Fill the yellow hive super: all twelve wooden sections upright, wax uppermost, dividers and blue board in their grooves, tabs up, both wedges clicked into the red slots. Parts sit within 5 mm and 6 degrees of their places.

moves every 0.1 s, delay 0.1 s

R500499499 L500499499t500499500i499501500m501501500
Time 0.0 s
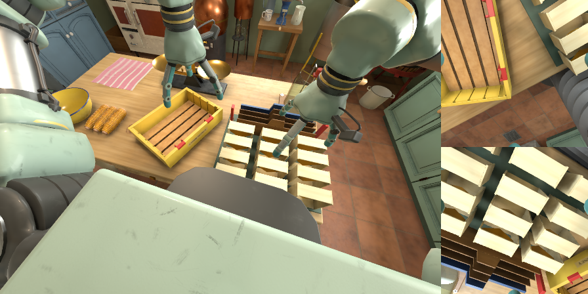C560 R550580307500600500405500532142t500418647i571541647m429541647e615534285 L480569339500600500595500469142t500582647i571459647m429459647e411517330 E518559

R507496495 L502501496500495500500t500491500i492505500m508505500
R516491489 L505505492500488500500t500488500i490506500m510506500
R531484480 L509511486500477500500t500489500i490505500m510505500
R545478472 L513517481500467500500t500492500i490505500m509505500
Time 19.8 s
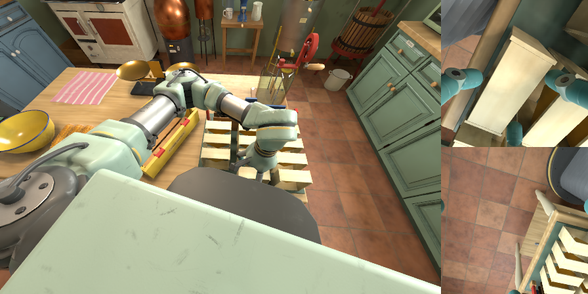C560 R629566260500600500405500532142t500418647i571541647m429541647e641542201 L529621298500600500417500556061t500538646i534480646m467481646e473570340 E518559

Lt500499499i497502499m503501499
Lt500497500i495503499m503501500
L499497500
L499486499t500497500
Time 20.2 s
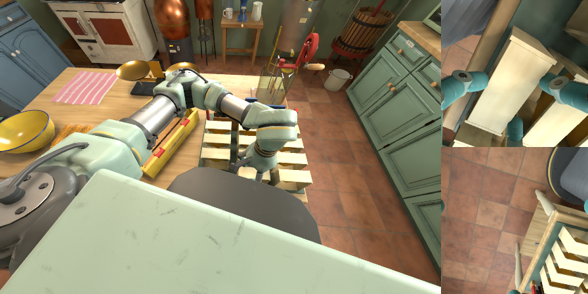C560 R629566260500600500405500532142t500418647i571541647m429541647e641542201 L529620298500600500417500556055t500535647i532481647m469483646e473570340 E518559

L499471497i496503499
L497451496m503500499
L493437497500499500500
L483430502500496500500
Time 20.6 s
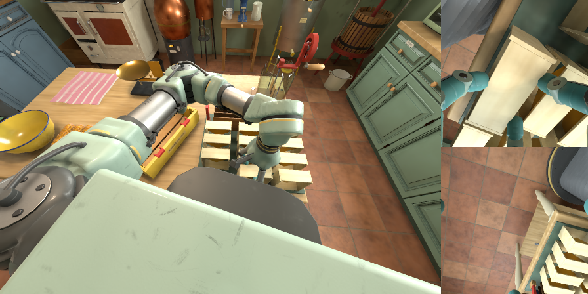C560 R629566260500600500405500532142t500418647i571541647m429541647e641542201 L528607298500600500417500556055t500534647i533482647m470484646e475563341 E518559

L471432508500493500500
L456444518500489500500
L445458526500486500500
L436475533500484500500
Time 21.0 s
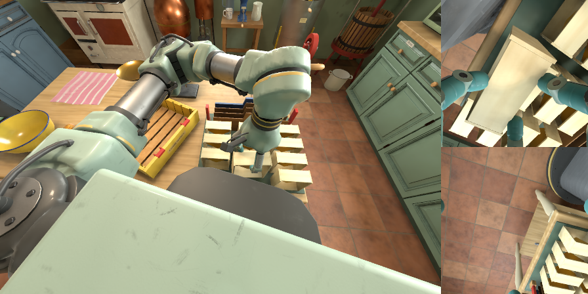C560 R629566260500600500405500532142t500418647i571541647m429541647e641542201 L518591302500600500412500548055t500534647i533482647m470484646e465551344 E518559

L431486536500482500500
L429494538500482500500m503498500
L428498538500482501500
L429499539500482501500
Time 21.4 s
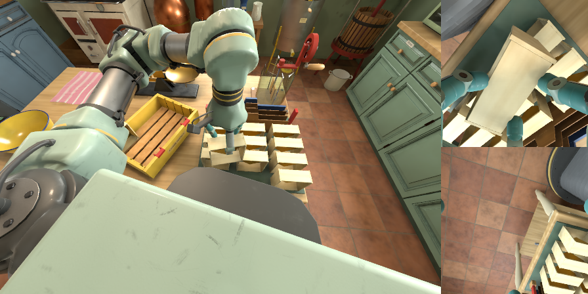C560 R629566260500600500405500532142t500418647i571541647m429541647e641542200 L496588314500600500404501529055t500534646i533481647m470482646e439549345 E518559

L429500539500482501500i495502499m502502499
L429499539500482500500
L429499538500482500500
L429499538500481500500
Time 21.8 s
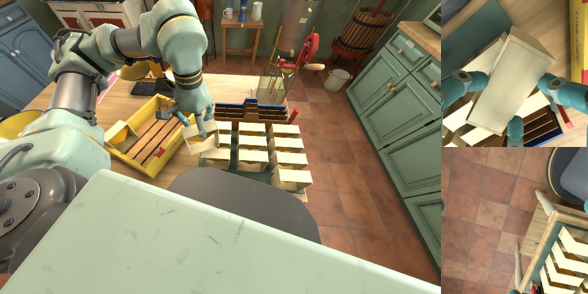C560 R630566260500600500405500532142t500418647i571541647m429541647e641542200 L478588325501600499401501513054t500534646i532481647m470484646e411549337 E518559

L429500539500481501500i496503499m502499500
L428500539500481501500
L428499539500482501500
L428499539500482500500
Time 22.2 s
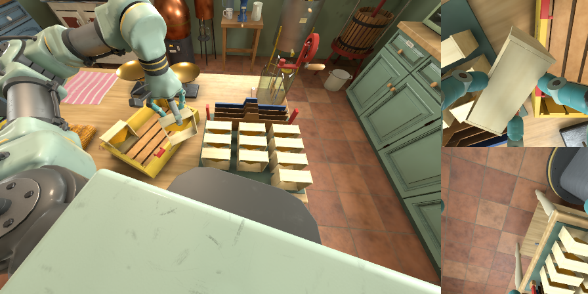C560 R630566260500600500405500532142t500418647i571541647m429541647e641542200 L457588337500600499400500494054t500534646i533481647m470484646e390548324 E518559

L429499539500482500500
L429499539500482500500
L429499539501482501500
L429499539501482501500i496504499m503498500
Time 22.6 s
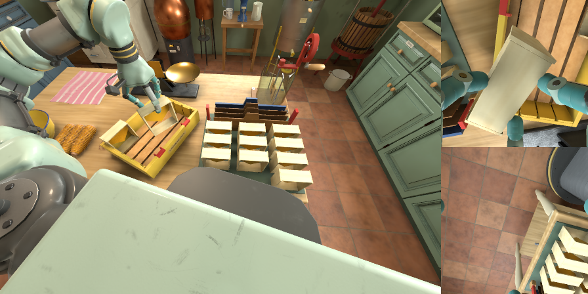C560 R630566260500600500405500532142t500418647i571541647m429541647e642542200 L436588349501600498403500475054t500534646i533481647m470484646e379547312 E518559

L429499538501482501500
L429499538500482501500
L432500537500482501500i495502499m502501499
L442499531500485501500
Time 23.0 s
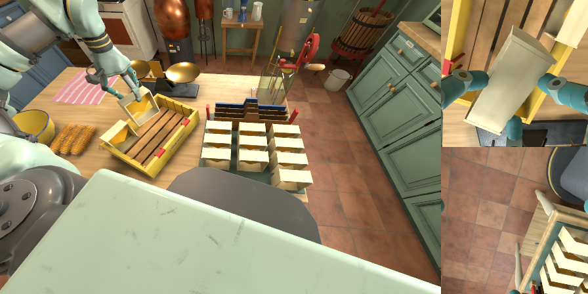C560 R630566260500600500405500532142t500418647i571541647m429541647e642542200 L415588361501600498409500457054t500534646i533482647m471483646e375547307 E518559

L454500525501488501500
L471501515
L484502508501496500500
hold
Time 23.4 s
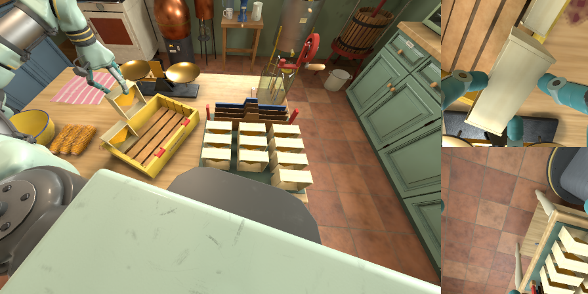C560 R630566260500600500405500532142t500418647i571541647m429541647e642542200 L404589367500600499414500448054t500534646i533481647m471484646e374547306 E518559

hold
hold
L500499499
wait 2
L499505499
L499513499
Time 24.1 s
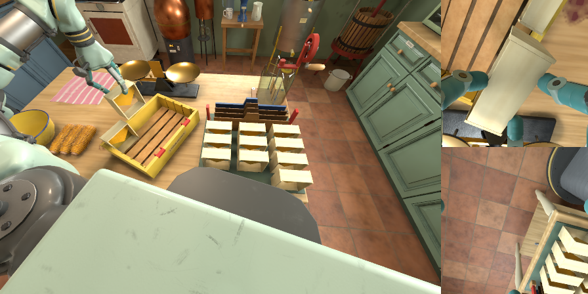C560 R630566260500600500405500532142t500418647i571541647m429541647e642542200 L403589368501600499415500448054t500534646i533481647m471484646e374547306 E518559

L499528499
L499540499
L499550499
L499554499
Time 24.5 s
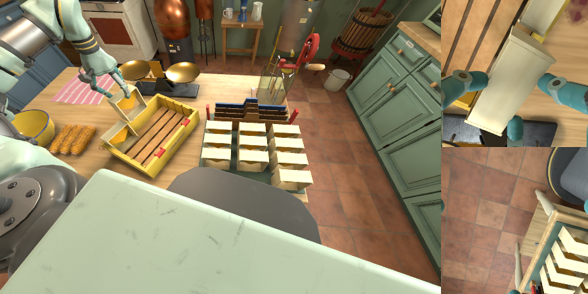C560 R630566260500600500405500532142t500418647i571541647m429541647e642542200 L403598368500600499415500448054t500534646i533481647m471484646e373550305 E518559

L499551498500500500500
L498545498i496504499m502499500
L496536497
L494527497
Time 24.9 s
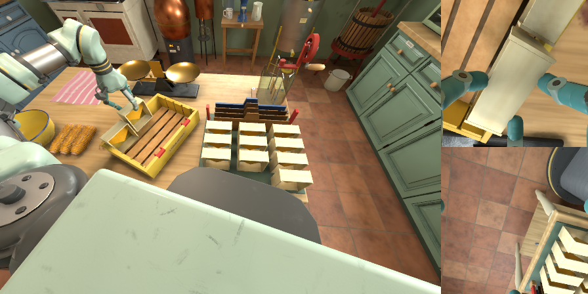C560 R630566260500600500405500532142t500418647i571541647m429541647e642542200 L403613367500600499415499448054t500534646i533482647m471484646e373553304 E518559

L495518497
L496511498i495502499m502500500
L498506499
L499503499
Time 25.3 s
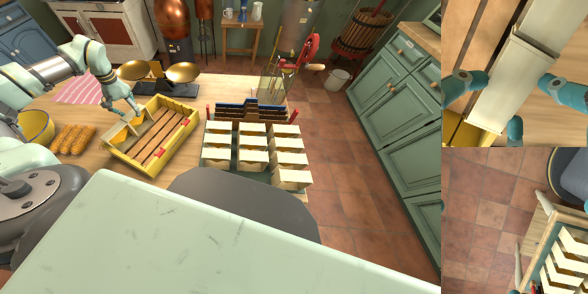C560 R630566260500600500405500532142t500418647i571541647m429541647e642542200 L401620367500600499415500448054t500534646i533481647m471484646e373555303 E518559

hold
L500500499
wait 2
Lt500499500i498502500m501500500
Lt500501500i500500501m501500500
Lt500502500i501499500m499499500
Lt500503500i502499500m497498500
Lt500504500i503498499m496497500
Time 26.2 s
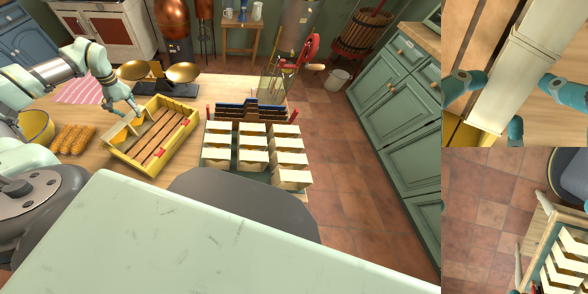C560 R630566260500600500405500532142t500418647i571541647m429541647e642542200 L401620367500600499415500448056t500535646i534481647m470484646e373555303 E518559

Lt500508500i507496500m492495500
Lt500508500i504497500
Li502499500m495496500
hold
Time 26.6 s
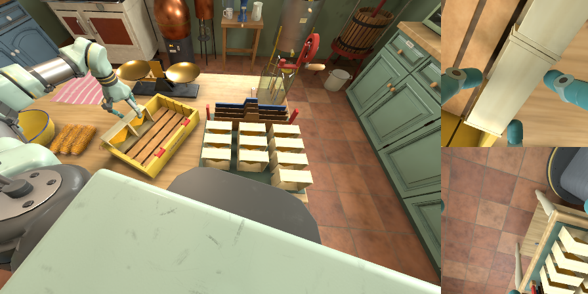C560 R630566260500600500405500532142t500418647i571541647m429541647e642542200 L401620367500600499415500448072t500544646i539477647m462479646e373555303 E518559

hold
hold
L500497500
L500493500
L500486499
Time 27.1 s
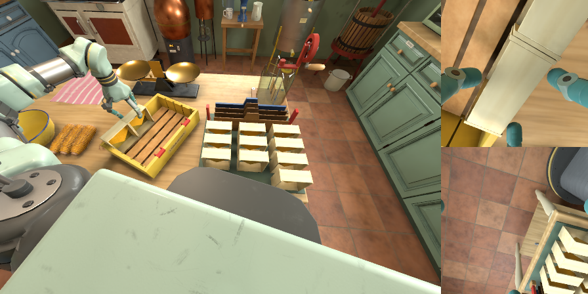C560 R630566260500600500405500532142t500418647i571541647m429541647e642542200 L402619367500600499415500448073t500545646i539478647m462478646e373555303 E518559

L508479496500502500500
L522475489500505500500
L539477482500508500500
L554482475500511500500
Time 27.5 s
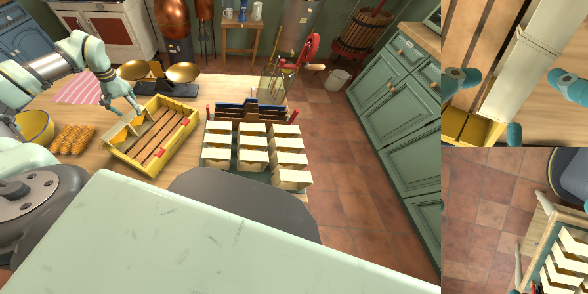C560 R630566260500600500405500532142t500418647i571541647m429541647e642542200 L406614365500600499413500451074t500545646i539478647m462478646e373553303 E518559

L564489471500513500500
L569493469500514500500e513502519
L571496468500515500500
L572498467500514500500
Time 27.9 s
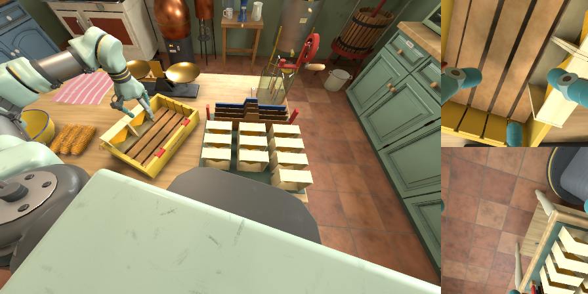C560 R630566260500600500405500532142t500418647i571541647m429541647e642542200 L426611357500600499407500463074t500545646i539478647m462478646e376554308 E518559

L572499467499515500500
L572499467499514499500
L571499468500515499500
L571499467500514499500
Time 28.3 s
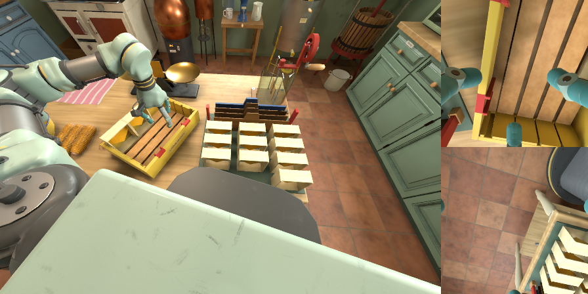C560 R630566260500600500405500532142t500418647i571541647m429541647e642542200 L448611347500600499402499478074t500545646i539478647m462478646e384557318 E518559

L571500468500515499500
L571500468500514499500e557509542
L571500468500514500500
L570499468500514500500
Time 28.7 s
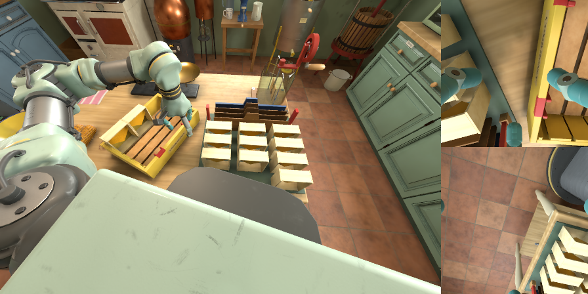C560 R630566260500600500405500532142t500418647i571541647m429541647e642542200 L469611337500600499400500493074t500545646i539478647m462478646e400560330 E518559

L570499468500515500500
L570499467500515499500
L571499468500515499500
L571499468500514499500
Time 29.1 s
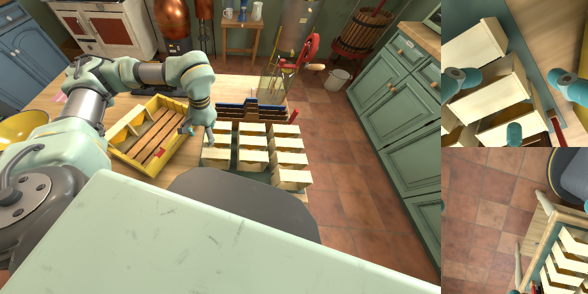C560 R630566260500600500405500532142t500418647i571541647m429541647e641542200 L490611328500600500400500508074t500545646i539478647m462478646e422562341 E518559

L571499468500514500500
L571499468500514500500
L570499468500515499500
L570499468500515499500
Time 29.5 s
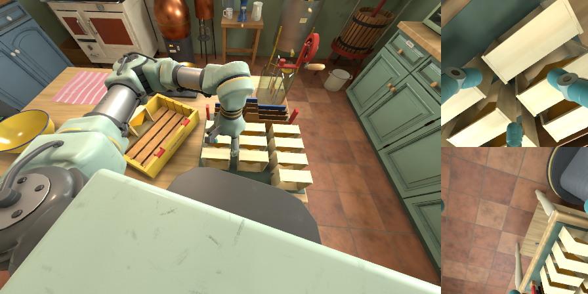C560 R630566260500600500405500532142t500418647i571541647m429541647e641542200 L515611317499600500403499525074t500545646i539478647m462478646e448563345 E518559

L570500468500514499500
L570500468500514499500
L570499468500514499500
L570499468500515499500
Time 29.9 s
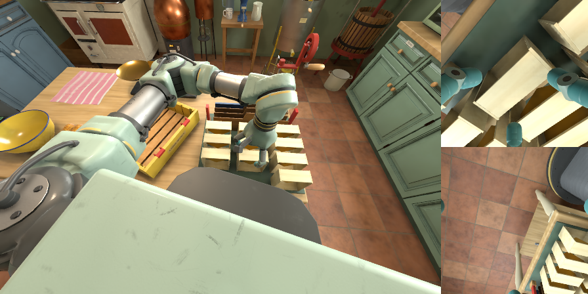C560 R630566260500600500405500532142t500418647i571541647m429541647e641542200 L533611309499600500407500537074t500545646i539478647m462478646e472562342 E518559

L570499468500515499500
L569499468500514499500
L563499471500513499500
L552499476501510499500
